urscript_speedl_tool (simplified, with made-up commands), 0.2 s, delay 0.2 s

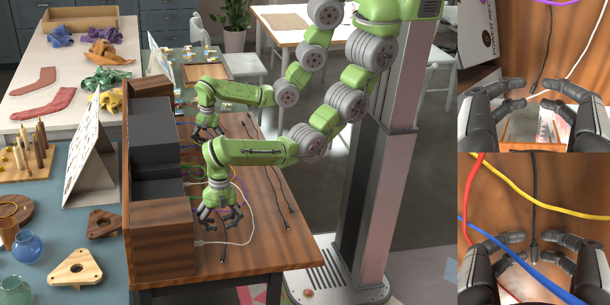R -74 1025 1719, 1 100 0, -100 0 8, 20, tips 18 -18 130, 18 18 130, -18 18 130, -18 -18 131. L -17 937 1106, 1 100 0, 97 -1 22, 21, tips 18 19 130, 18 -18 131, -18 -18 130, -18 19 131. Base. Camera 1022, 1 53 85, 100 -1 0

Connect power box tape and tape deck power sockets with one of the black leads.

right: speedl(in_tool([0.007, 0.000, 0.002, 0.00, 0.00, 0.00]), a=5)
right: rq_move(213)
right: set_thumb([0.000, 0.000, 0.000])
right: set_index([0.000, 0.000, 0.000])
right: set_middle([0.000, 0.000, 0.000])
right: set_ring([0.000, 0.000, 0.000])
left: speedl(in_tool([0.000, 0.000, 0.000, 0.00, 0.00, 0.00]), a=5)
left: rq_move(213)
left: set_thumb([0.000, 0.000, 0.000])
left: set_index([0.000, 0.000, 0.000])
left: set_middle([0.000, 0.000, 0.000])
left: set_ring([0.000, 0.000, 0.000])
set_base([0.000, 0.000, 0.00])
